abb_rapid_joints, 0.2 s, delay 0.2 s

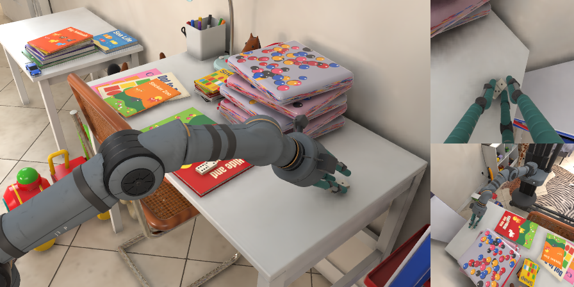R joints -6 18 60 45 -2 30 74, 930 -114 24, 76 -11 -65, 64 -9 76, 30. Torso joints 464. Base. Camera 306 -511 653, 46 65 -61, 82 -57 0
MoveAbsJ [-6.1,17.5,59.6,44.5,-1.8,30.4,74.5], vmax, fine, tool0;
g_MoveTo 29.9;
Set_torso [464.2];
Set_base [0.0,0.0,0.0];

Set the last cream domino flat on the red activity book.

MoveAbsJ [-4.5,15.5,58.4,40.6,-5.1,36.5,74.8], vmax, fine, tool0;
g_MoveTo 0.0;
Set_base [0.0,0.1,0.0];
